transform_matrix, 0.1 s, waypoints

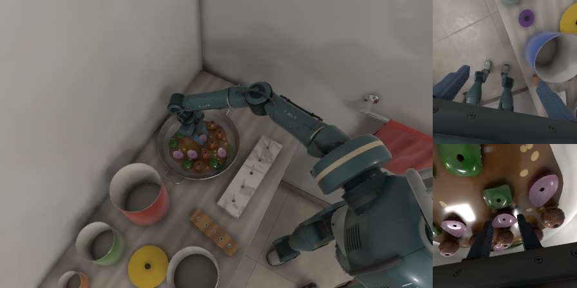R 277 -631 25, -29 29 -91, -74 -67 2, 39. L 480 -12 302, 0 0 -100, 0 -100 0, 110. Base. Camera 474 -89 1083, -20 -41 -89, -91 42 1
right matrix: 0.607 -0.740 -0.292 0.277 -0.679 -0.673 0.293 -0.631 -0.413 0.020 -0.911 0.025; gripper: 0.039
left matrix: 1.000 0.001 -0.001 0.480 0.001 -1.000 0.001 -0.012 -0.001 -0.001 -1.000 0.302; gripper: 0.110
base: 0.000 0.000 0.000

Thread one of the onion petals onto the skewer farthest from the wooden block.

right matrix: 0.610 -0.737 -0.292 0.277 -0.679 -0.676 0.288 -0.631 -0.409 0.023 -0.912 0.045
left matrix: 1.000 0.001 -0.001 0.480 0.001 -1.000 0.000 -0.011 -0.001 0.000 -1.000 0.301
